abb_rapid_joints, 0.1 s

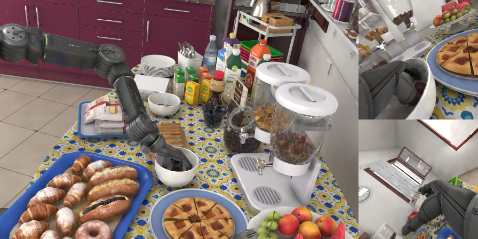R joints 15 24 -17 136 24 -39 105, 486 -57 1085, 32 93 16, 94 -33 4, 81, tips 13 -10 103, 18 89 104, 3 90 105, -11 90 102, -24 88 86. L joints 53 71 -78 85 25 -51 108, 550 530 771, 29 1 -96, -51 -85 -16, 50, tips 12 -8 104, 20 -70 105, 6 -71 105, -8 -34 53, -18 -33 49. Torso joints 654. Camera 1300 -162 1548, -65 58 -48, 63 77 9
T_ROB_R: MoveAbsJ [14.9,23.9,-17.4,136.1,23.9,-38.8,105.1], vmax, fine, tool0;
T_ROB_R: g_MoveTo 80.6;
T_ROB_R: Set_thumb [12.5,-10.4,103.3];
T_ROB_R: Set_index [17.8,89.0,104.3];
T_ROB_R: Set_middle [3.3,89.6,105.3];
T_ROB_R: Set_ring [-10.6,89.9,102.2];
T_ROB_R: Set_little [-23.6,87.8,85.8];
T_ROB_L: MoveAbsJ [53.3,71.4,-78.0,85.3,25.3,-51.4,107.7], vmax, fine, tool0;
T_ROB_L: g_MoveTo 50.0;
T_ROB_L: Set_thumb [12.5,-7.6,104.5];
T_ROB_L: Set_index [20.4,-69.8,105.2];
T_ROB_L: Set_middle [5.8,-70.6,105.1];
T_ROB_L: Set_ring [-8.5,-34.0,52.8];
T_ROB_L: Set_little [-18.1,-32.7,48.8];
Set_torso [653.6];

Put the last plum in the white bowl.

T_ROB_R: MoveAbsJ [15.0,23.9,-17.3,136.2,23.9,-38.9,105.2], vmax, fine, tool0;
T_ROB_L: MoveAbsJ [58.1,73.6,-80.6,88.3,28.1,-53.3,106.0], vmax, fine, tool0;
T_ROB_L: g_MoveTo 49.7;
T_ROB_L: Set_thumb [12.7,-7.7,104.5];
T_ROB_L: Set_index [20.4,-70.0,105.2];
T_ROB_L: Set_middle [5.7,-70.7,105.0];
T_ROB_L: Set_ring [-8.5,-34.0,54.8];
T_ROB_L: Set_little [-18.2,-32.6,49.5];
